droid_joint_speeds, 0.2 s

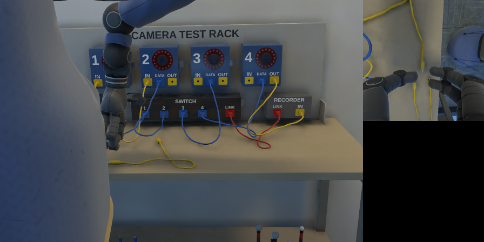R joints 98 38 -119 114 -59 -2 -3, 662 -149 860, -1 12 -99, -97 22 4, 23, tips 0 -24 159, 15 22 160, -15 22 161. Torso joints 747. Camera -500 -284 1294, 95 -5 -30, -6 -100 -3

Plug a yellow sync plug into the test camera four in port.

[-0.04, -0.01, -0.01, -0.02, 0.02, -0.03, -0.01, 0.85, 0.000, 0.000, 0.000, 0.000, 0.000, 0.000, 0.000, 0.000, 0.000, 0.000]
